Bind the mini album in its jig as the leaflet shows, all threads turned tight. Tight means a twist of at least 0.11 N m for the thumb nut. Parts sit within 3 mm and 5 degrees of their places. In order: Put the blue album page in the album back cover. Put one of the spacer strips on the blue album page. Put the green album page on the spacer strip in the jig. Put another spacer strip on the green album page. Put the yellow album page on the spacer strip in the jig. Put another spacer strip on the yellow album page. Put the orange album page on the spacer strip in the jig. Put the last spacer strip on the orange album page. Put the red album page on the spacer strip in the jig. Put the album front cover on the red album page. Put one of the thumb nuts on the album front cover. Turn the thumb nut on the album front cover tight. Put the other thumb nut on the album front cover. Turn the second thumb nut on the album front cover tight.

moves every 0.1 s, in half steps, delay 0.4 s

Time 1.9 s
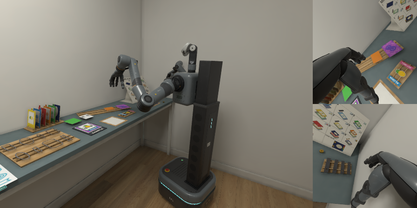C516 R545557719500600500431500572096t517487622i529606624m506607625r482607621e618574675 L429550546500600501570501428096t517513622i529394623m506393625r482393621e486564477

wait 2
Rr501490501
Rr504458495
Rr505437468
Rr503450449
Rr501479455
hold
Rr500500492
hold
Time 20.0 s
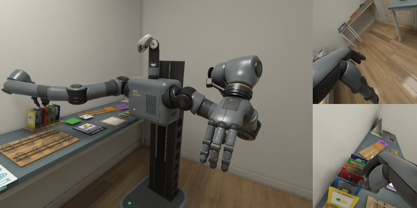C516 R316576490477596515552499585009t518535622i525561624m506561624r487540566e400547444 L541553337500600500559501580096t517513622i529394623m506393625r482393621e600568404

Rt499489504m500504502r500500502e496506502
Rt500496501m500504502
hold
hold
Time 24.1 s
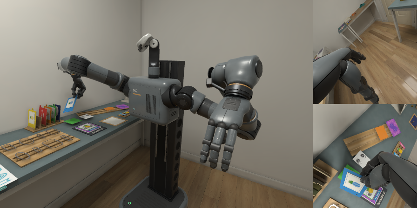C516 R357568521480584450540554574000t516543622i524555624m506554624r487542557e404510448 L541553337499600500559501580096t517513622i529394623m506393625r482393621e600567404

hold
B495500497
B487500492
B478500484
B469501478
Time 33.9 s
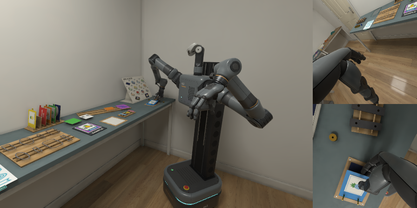C516 R501606669442558443540581542021t517529623i525566625m506566624r487540567e496500625 L551553407499600500591501542096t517513622i529394623m506393625r482393621e636567438

R518460497509500491500
R518460497510500493500e497486465
R516468498508500494500e499486471
R512474499505500494500
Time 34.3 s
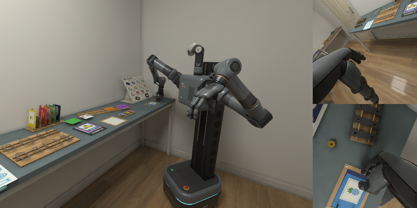C516 R505603674453571448548570553021t517529623i525566625m506566624r487540567e491501618 L551553408499600500591501542096t517513622i529394623m506393625r482393621e636567438

R507486500
R502496499
hold
hold
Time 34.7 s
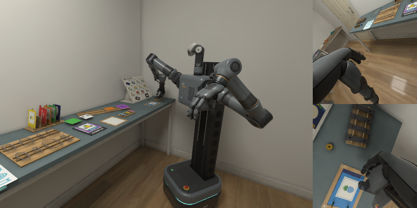C516 R508597674456576452551565557021t517529623i525566625m506566624r487540567e491499612 L551553407499600500591501542096t517513622i529394623m506393625r482393621e636567438

hold
Rt500495502i501506502m500496498
Rt500483503i502518503m500485486
Rt500470501i503530501m500478468
Rt500466497i503531497m500483462
Rt500475496i502520496m500494471
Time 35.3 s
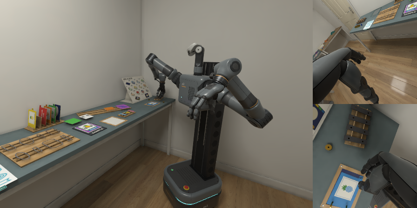C516 R509596674457577452551564557021t517529623i525566625m506566624r487540567e490499610 L551553408499600500591501542096t517513622i529394623m506393625r482393621e636567438

Rm500499485
hold
Rm500501496
R501498504t500502501i500497501
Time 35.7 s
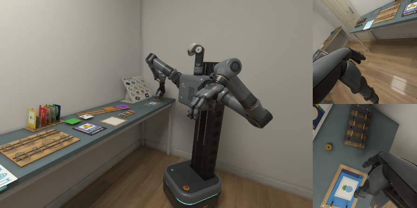C516 R509596674457577452551564557053t517500625i528596626m506543593r487540567e490499610 L551553407499600500591501542096t517513622i529394623m506393625r482393621e636567438

R503490518507496495500t500508502i499492501m500501498
R504478534514494488500t500511502i499488501
R504468547520492483500t500511501i499488499
R505464555525490480500t500510497i499490494
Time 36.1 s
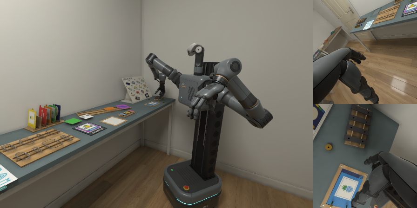C516 R509596674457577452551564557070t517487622i529605624m506543577r487540567e490499610 L551553407499600500591501542096t517513622i529394623m506393625r482393621e636567438

R507470561527488479500t500510492i499489487
R506480564527488479500t500511487i499489486e482530496
R507498566527488476500t500511486i499490490e482536503
R506514567527488476500t500511491i499490496
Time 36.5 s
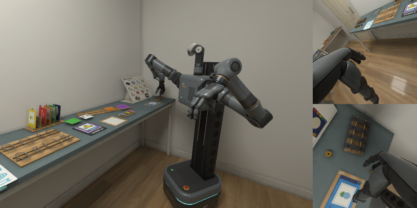C516 R510592681465584458553555565053t517498624i528592625m506544575r487540567e488501608 L551553408499600500591501542096t517513622i529394623m506393625r482393621e636567438

R507530566527486479500t500510496i499491499
R508540560525486480500t500506499i499495500
R508544553522490482500i500497500
R504546544518492487500
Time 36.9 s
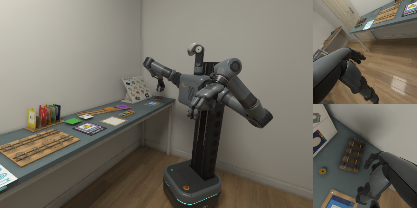C516 R512588695484595473554531578031t517513611i527576610m506544575r487540567e484508607 L552553407499600500591501542096t517513622i529394623m506393625r482393621e636567438

R504544527511494492500t500502500
R504540512507498495500t500503500
R501524502t500502499i500496498m500500499r500500499
R499508498t500501500i500499500m500500499r500501500
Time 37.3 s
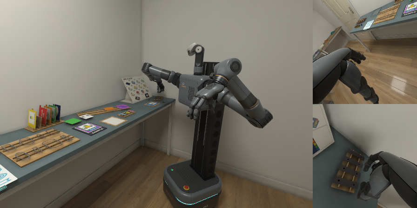C516 R514596709500599489549509587017t517522608i526568609m506544575r487540567e480520610 L551553408499600500591501542096t517513622i529394623m506393625r482393621e636567438

Ri500501500m500499500r500500501
Ri500502501m500500501r500500501
R499502498
R486510483500498500500e499494488
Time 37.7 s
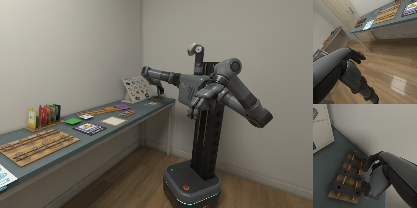C516 R515604712505600495547502588013t517525607i526565608m506544575r487540566e479527612 L551553408499600500591501542096t517513622i529394623m506393625r482393621e636567438

R472518471500494500500e495496472
R470526468
R476530473500496500500
R485530486
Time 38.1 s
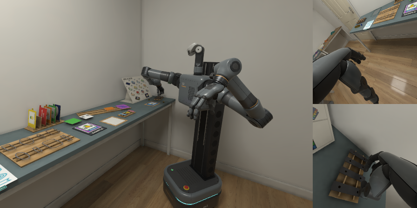C516 R514605711504600495547502588014t517525608i526567609m506544575r487540567e479527611 L551553408499600500591501541096t517513622i529394623m506393625r482393621e636567438

R495526496
R500516500
hold
hold
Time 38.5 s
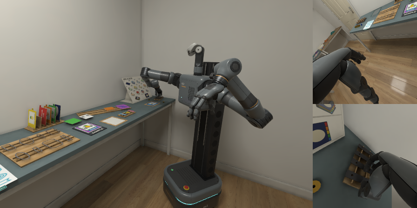C516 R508610706505600495544502590014t517525608i526567609m506544575r487540567e477529606 L551554407499600500591500542096t517513622i529394623m506393625r482393621e636567438

Rt500505500i500496500
hold
Ri500496500
Rt500502500i500496500
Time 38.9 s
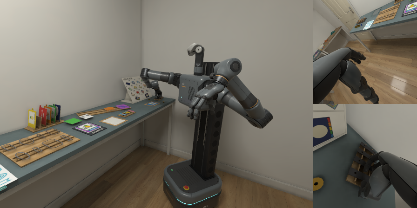C516 R508612705504600495544502590014t517525608i526567609m506544575r487540567e477530606 L552554407499600500591501542096t517513622i529394623m506393625r482393621e636567438

Ri500496501
Rt500502500i500496500
Rt500498500i500500499
Rt500501498i500498498m500500498r500500498
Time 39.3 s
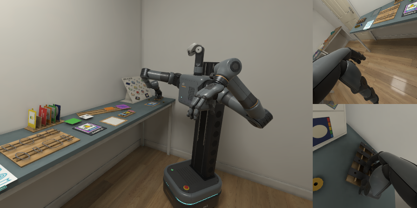C516 R508612706505600496544502590007t517530608i525562608m506544575r487540567e477530606 L552553407499600500591501541096t517513622i529394623m506393625r482393621e636567438

Rt501503498m500500497r500500497
Ri500496499m500500497r500500497
Rm500500497r500500497
Rm500500497r500500497
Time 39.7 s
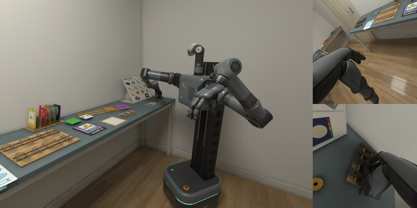C516 R508612706504600496544502590006t517529608i525560608m506544575r487540567e477530606 L551554407499600500591501541096t517513622i529394623m506393625r482393621e636567438

Rt500504499m500500497r500500497
Rm500500497r500500497
hold
R500496500m500500497r500501498
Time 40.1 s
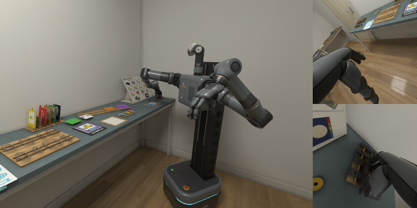C516 R508612706504600496544502590006t517529607i525560608m506544571r487540563e477530606 L551553407499600500591501542096t517513622i529394623m506393625r482393621e636567438

R500482500
R499464498
R497446490500502500500e502470479
R491446467501504502500
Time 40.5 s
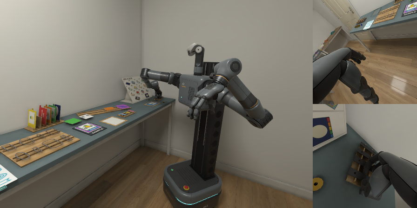C516 R508612705504600495544502590006t517530608i525560609m506544567r487541559e477530606 L551553407499600500591501542096t517513622i529394623m506393625r482393621e636567438

R480458438500508503500
R471472415498510501500
R469482404498512501500
R469488402498514501500e513508390
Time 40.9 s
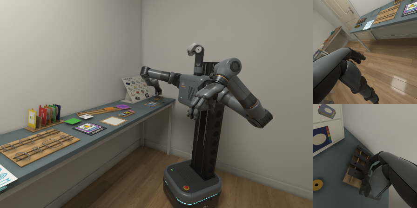C516 R508604704504600496545502589006t517530608i525560609m506544566r487541559e477526603 L551553408499600500591501542096t517513622i529394623m506393625r482393621e636567438

R469492402498514501500e522510396
R469496402500512500500e530518398
R467502401499512498500e537520400
R467506406498514497500e540520415
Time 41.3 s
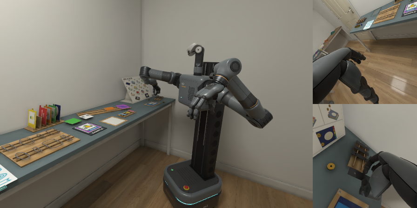C516 R502598686502600495552503586006t517530608i525560609m506544566r487541559e478525585 L551553407500600500591500542096t517513622i529394623m506393625r482393621e636567438

R471510410496514498500
R477518426496510498500
R483532448499506498500
R488542469499504498500
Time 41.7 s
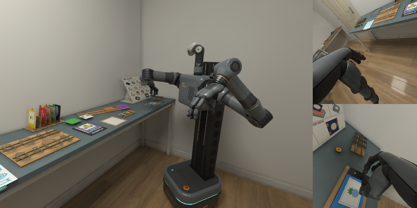C516 R494597662502600496561502580006t517530608i525560609m506544566r487541559e486530557 L551554407500600500591500542096t517513622i529394623m506393625r482393621e636567438

R494544487e500518497
R499532498e495506503
R501514502
hold
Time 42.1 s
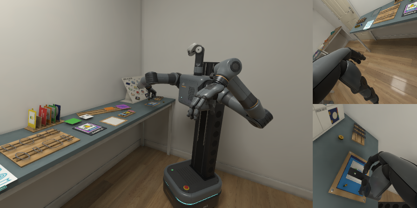C516 R491602651503600495565502576006t517530608i525560609m506544566r487541559e492534549 L552553407499600500591501542096t517513622i529394623m506393625r482393621e636567438

hold
hold
hold
R495502489503498500500
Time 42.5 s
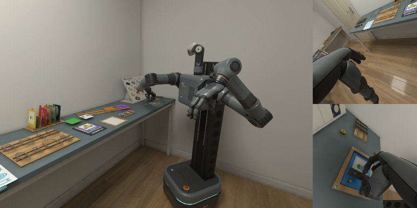C516 R490607650503600494565502576006t517530608i525560609m506544566r487541559e492536549 L551553408499600500591501541096t517513622i529394623m506393625r482393621e636567438

R491504480506496501500e519498479
R493506483e512486486
R496508491e504486495
R499508498e498488501
R500508500e498490501
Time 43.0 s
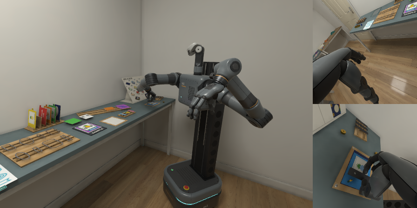C516 R490607649503600495565502576006t517530608i525560609m506544566r487541559e492536548 L551553408499600500591501541096t517513622i529394623m506393625r482393621e636567438

R500506500e498494501
R500504500
R499504498
hold
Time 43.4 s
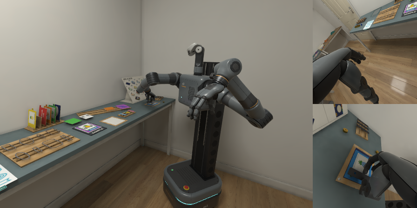C516 R489609647503600497564500577006t517530608i525560609m506544566r487541559e494534546 L551553407499600500591501542096t517513622i529394623m506393625r482393621e636567438

R500504500
hold
R501502502
hold
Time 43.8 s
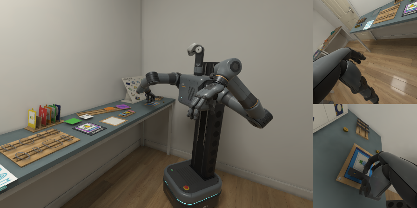C516 R489610647503600497564500577006t517530608i525560609m506544566r487541559e494534546 L551553407499600500591500542096t517513622i529394623m506393625r482393621e636567438

hold
R500500500
hold
R500508500
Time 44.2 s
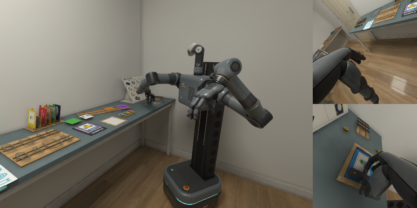C516 R489611647503600497564501577006t517530608i525560609m506544566r487541559e494534547 L551553407499600500591501542096t517513622i529394623m506393625r482393621e636567438

R500516500
R500518500
R500516500
hold
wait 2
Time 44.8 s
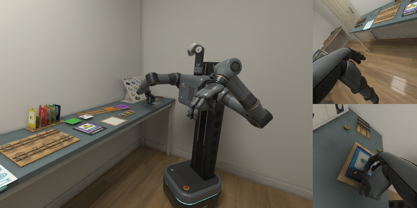C516 R489613647503600497564500577006t517530608i525560609m506544566r487541559e493535547 L551553407499600500591501542096t517513622i529394623m506393625r482393621e636567438

Rt501502500i500498499
Rt501500500i500499500
Rt500499500i500501500
Rt499498500i500502500
Rt499497500i500503500
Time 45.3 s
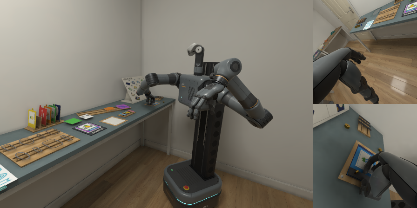C516 R489614647503600497564501577006t517530608i525560609m506544566r487541559e493536547 L551553407499600500591501542096t517513622i529394623m506393625r482393621e636567438

Rt500494500i501508500m500500504r500499504
Rt501496500m500500506r500499505
Rm500500506r500499506
Rm500500505r500500504
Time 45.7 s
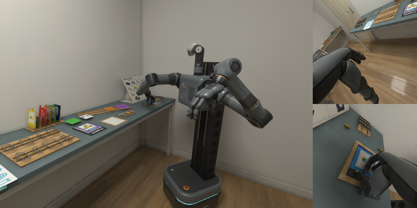C516 R489614647503600497564501577007t517529608i525560609m506544566r487541559e493536547 L551553407499600500591501542096t517513622i529394623m506393625r482393621e636567438

hold
hold
Rr500500501
hold
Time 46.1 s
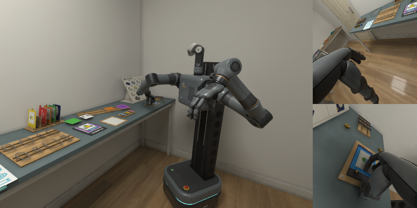C516 R489614647503600497564501577016t518524608i526568609m506544572r487540565e493536547 L551553407499600500591501542096t517513622i529394623m506393625r482393621e636567438

R500498500
R500490500
R500474500e504480495
R500458500e507472493
R500446500e508460497
R502448499e509460496
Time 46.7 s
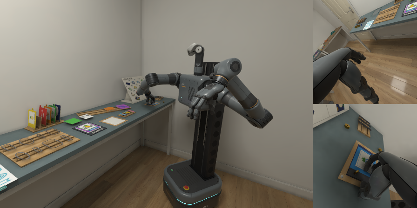C516 R489614647503600497564501577016t518524608i526568609m506544574r487540567e493536547 L551553407499600500591501542096t517513622i529394623m506393625r482393621e636567438

R500456500e508470497
R501472502e505486497
R500488500e504494495
hold
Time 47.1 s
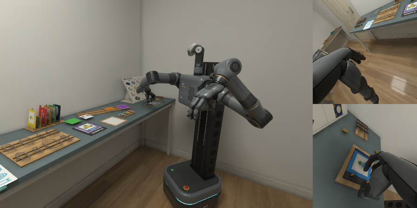C516 R489605647503600497564501577016t518524608i526568609m506544574r487540567e495528546 L551553407499600500591500542096t517513622i529394623m506393625r482393621e636567438

R500500500
hold
Rt500500501i500502502m500500501
Rt499494508i501509511m500501512
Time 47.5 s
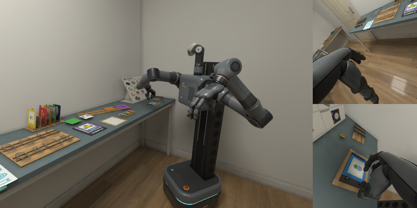C516 R489600647503600497564501577016t518524608i526568609m506544574r487540567e496526546 L551553407499600500591501542096t517513622i529394623m506393625r482393621e636567438

Rt499481514i502523515m500515534
Rt500473513i502529511m500537545
Rt500471506i502523504m500557535
Rm500542516
Rt500491498i501506499m500527501
Rm500512498
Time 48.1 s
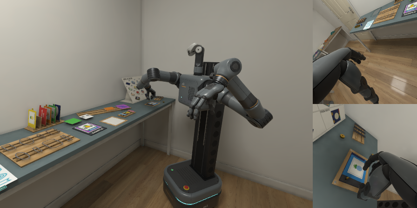C516 R489600646503600497564500577031t517516617i527580621m506545591r487540567e496526546 L551553407499600500591501542096t517513622i529394623m506393625r482393621e636567438

hold
hold
hold
hold
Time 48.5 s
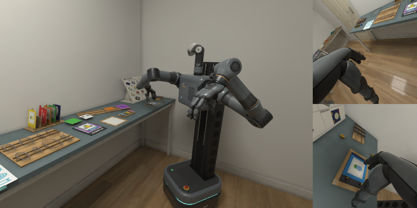C516 R489600647503600497564500577096t517488622i529604624m506600626r487540567e496526546 L551553407499600500591501542096t517513622i529394623m506393625r482393621e636567438

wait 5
R480484497503502500500t500512502i499494501m500493501e503492500
R455466492505504504500t500518502i499489501m500488501e508484494
R437452488506508505500t500516501i499490500m500488500e506486498
R429446487507510507500t500511500i499493499m500489500e503492500
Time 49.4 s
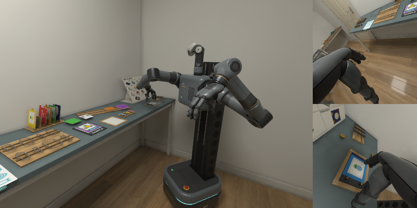C516 R489600647503600497564500577096t516487622i529605624m506607624r487540567e496526546 L551553407499600500591501542096t517513622i529394623m506393625r482393621e636567438

R425442487507510507500t500511500i499493499m500489500e500494503
R429446487506510505500t500514500i499490500m500488500e496494505
R437452488506508505500t500514500i499489500m500488500e494494509
R445458492505506507500t500510500i499489500m500488500
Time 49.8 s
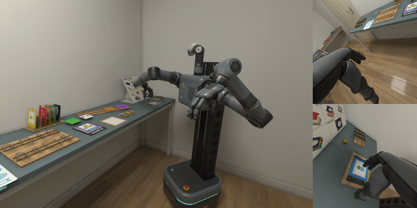C516 R476590644499600502568499574071t517506624i528592625m506593625r487540567e497524545 L551553407499600500591501542096t517513622i529394623m506393625r482393621e636567438

R458468493503506505500t500508500i499489500m500488500
R467474494502504503500t500507500i499487500m500487500
R480486497501502502500t500503500i499494500m500494500
Rt500503500i499494500m500495500
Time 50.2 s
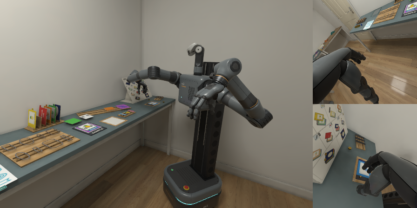C516 R464581642496600506572498570044t517520624i527581625m506580625r487540567e496523546 L551554407499600500591501542096t517513622i529394623m506393625r482393621e636567438

Rt500503499i500497499m500498499r500500499
Rt500501500m500498500r500500501
Ri500499500r500500501
B506500504
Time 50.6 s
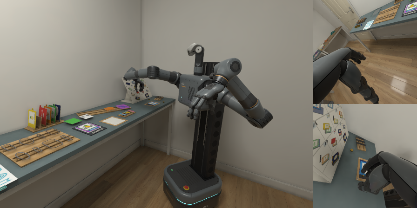C516 R457576641494600508574499567025t517527624i525569625m506567625r487540567e495523548 L551553407499600500591501542096t517513622i529394623m506393625r482393621e636567438

B515500510
Rr500500499 B526500518
B536501525
R495502496 B546501532
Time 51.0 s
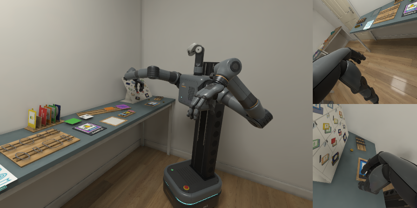C516 R458576641494600508574499568022t517528624i525566625m506565625r487540567e495523548 L551553407499600500591501542096t517513622i529394623m506393625r482393621e636567438

L498502497 B553502536
R498500497 B560502539
B564503542
L499502498 B567503543
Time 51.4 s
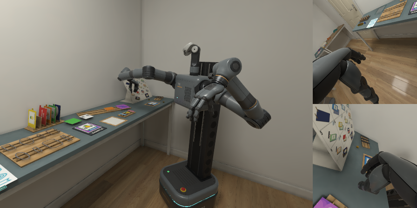C516 R438576625494600507569499573022t517528624i525565625m506565625r487540566e482522534 L548553398499600500588501548096t517513622i529394623m506393625r482393621e630567435

B568503543
B567503542
B563502541
B558502538
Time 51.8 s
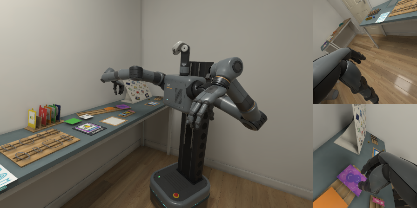C516 R410576597493600507560499580022t517528624i525565625m506565625r487540566e467523515 L545553384499600500582501557096t517513622i529394623m506393625r482393621e623567430

B553502534
B545502530
B537501523
B527501516
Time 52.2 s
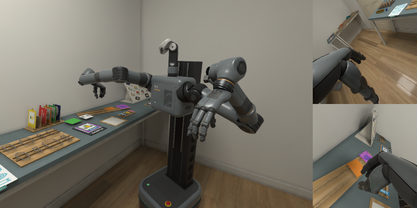C516 R381576560492600506550499587022t517528624i525565625m506565625r487540566e448523486 L542554366500600500574500567096t517513622i529394623m506393625r482393621e614568422

R504498507 L501498504 B516500509
hold
hold
hold
